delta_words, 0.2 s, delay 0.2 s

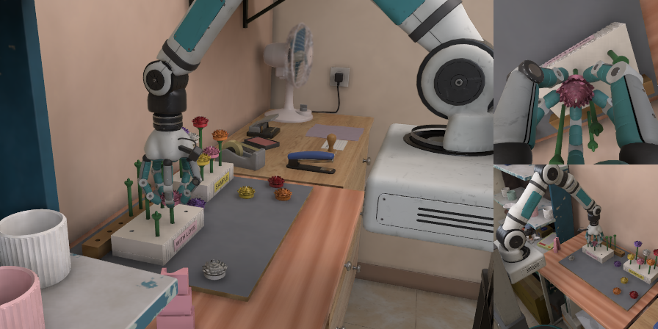R -157 400 973, 0 100 0, -97 0 24, 42, tips 0 -29 146, 27 -9 146, 18 23 146, -17 24 146, -27 -9 145. Base. Camera 521, 0 32 95, 100 -1 0

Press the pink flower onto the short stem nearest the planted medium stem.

R up 2 near 1 tipaway 0 close 14t500501500i499500500m499500500r500500501l500500501
